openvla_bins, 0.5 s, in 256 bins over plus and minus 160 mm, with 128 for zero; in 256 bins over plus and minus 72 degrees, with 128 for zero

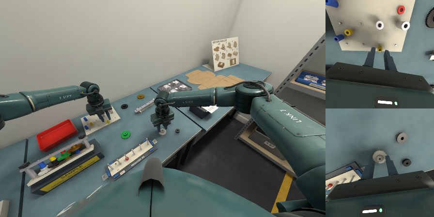R -2 112 610, -1 71 70, 89 -31 33, 33. L -337 60 645, -1 72 70, 89 -31 33, 26. Base. Camera 544, 0 -72 -70

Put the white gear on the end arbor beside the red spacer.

129 134 133 128 129 127 76 128 128 128 128 128 128 60 128 128 128
